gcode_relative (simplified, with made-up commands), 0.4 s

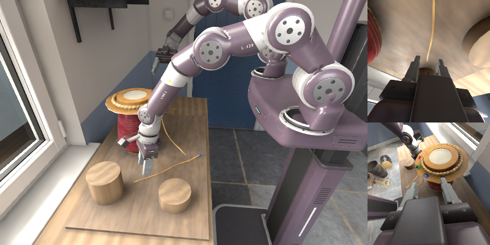R 519 -206 322, 17 83 -53, 98 -20 0, 60. L 533 136 78, 16 6 -99, -50 86 -3, 44. Base. Camera 358 675 616, 5 -85 -53, -100 -8 2

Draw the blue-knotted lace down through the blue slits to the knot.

T1 G91 G1 X-0.5 Y0.0 Z0.2
T2 G91 G1 X5.8 Y4.1 Z-0.3 A1.1 B1.1 C-0.9 S44.4
